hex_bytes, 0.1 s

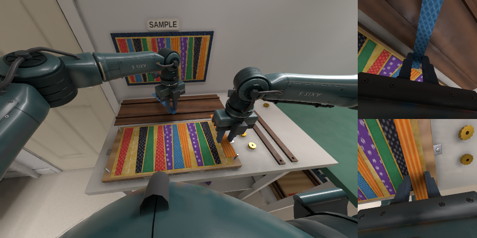R 160 344 248, 0 100 0, 99 0 11, 30. L -32 345 412, 1 100 1, 83 -1 56, 21. Base. Head -8 45. Camera 415, 0 71 71, 100 0 0

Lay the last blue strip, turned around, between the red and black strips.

800800800800800800C2183F74C7F9804800532D83800800800800800
